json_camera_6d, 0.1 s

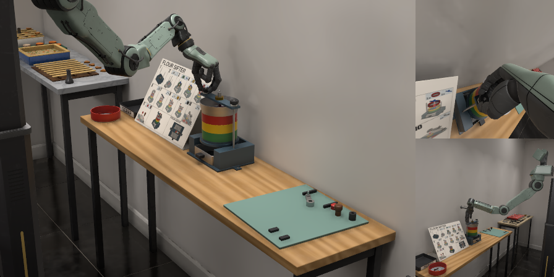R -6 -194 2567, 1 94 35, 95 11 -30, 17, tips 17 36 148, 31 69 149, 7 76 150, -14 52 68. Base. Camera 966, 0 -94 -35
{"arm": {"position": [-0.006, -0.194, 2.567], "rotation": [0.321, -0.335, 0.886, 0.947, 0.108, -0.302], "gripper": 0.017, "thumb": [0.017, 0.036, 0.148], "index": [0.031, 0.069, 0.149], "middle": [0.007, 0.076, 0.150], "ring": [-0.014, 0.052, 0.068]}, "base": [0.000, 0.000, 0.000]}

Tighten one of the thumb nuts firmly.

{"arm": {"position": [-0.006, -0.193, 2.564], "rotation": [0.533, -0.289, 0.795, 0.846, 0.186, -0.500], "gripper": 0.000, "thumb": [0.031, 0.068, 0.136], "index": [0.028, 0.057, 0.144], "middle": [0.007, 0.059, 0.142], "ring": [-0.014, 0.052, 0.068]}, "base": [0.000, 0.000, 0.000]}
